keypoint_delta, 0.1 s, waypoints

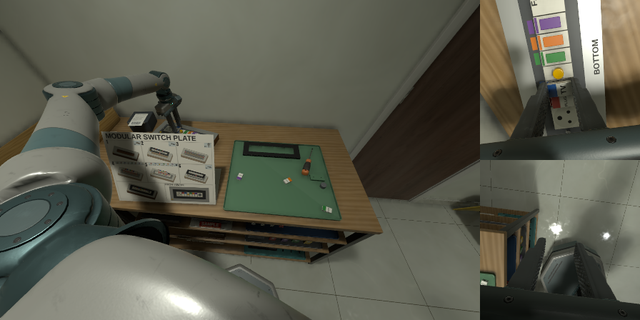R 602 426 10, 0 100 0, -12 0 -99, 44. L -348 584 720, 1 100 0, -34 1 -94, 35. Base. Head 27 50. Camera 667, 0 77 64, 100 0 0

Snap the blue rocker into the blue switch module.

R501500500499500499499500499 L499505500503499509495499491 B500500500 E496498
